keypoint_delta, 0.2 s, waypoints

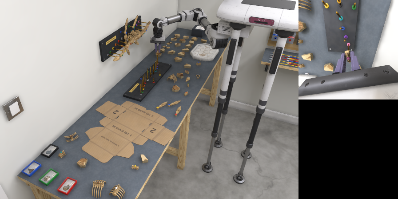R 59 925 1890, 0 100 0, -98 0 19, 15. Base. Camera 1062, -1 60 80, 100 1 0

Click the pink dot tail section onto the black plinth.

R498511499486500504516500498
